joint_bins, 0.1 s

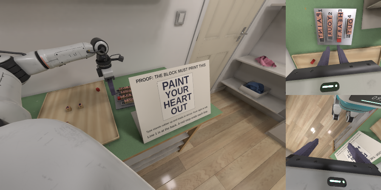R joints 155 31 -114 94 -36 101 -123, 343 -147 377, 0 0 -100, 0 100 0, 128. L joints 91 80 -88 100 -90 93 -9, 416 457 74, 1 0 -100, -50 -87 -1, 31. Torso joints 289. Base. Head 34 43. Camera 139 46 464, 61 41 -68, 56 -83 0

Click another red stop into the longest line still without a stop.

128 128 128 128 128 128 128 255 127 132 130 113 127 129 135 61 128 128 128 128 128 128
